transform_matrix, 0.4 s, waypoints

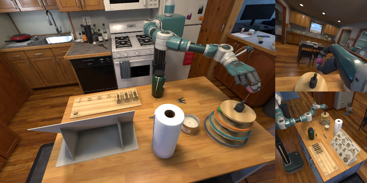R 813 100 312, 65 20 -73, 74 -37 56, 22, tips 15 27 124, 24 63 125, 7 64 126, -10 43 56, -22 42 51. Base. Camera 1140 -452 667, -76 12 -64, 19 98 -4
matrix: 0.160 0.744 0.649 0.813 0.906 -0.372 0.203 0.100 0.393 0.555 -0.733 0.312; gripper: 0.022; thumb: 0.015 0.027 0.124; index: 0.024 0.063 0.125; middle: 0.007 0.064 0.126; ring: -0.010 0.043 0.056; little: -0.022 0.042 0.051
base: 0.000 0.000 0.000

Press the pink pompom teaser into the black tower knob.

matrix: 0.160 0.743 0.650 0.813 0.905 -0.373 0.204 0.100 0.394 0.555 -0.732 0.305; gripper: 0.005; thumb: 0.018 0.046 0.119; index: 0.022 0.053 0.122; middle: 0.006 0.054 0.121; ring: -0.010 0.044 0.055; little: -0.021 0.042 0.051
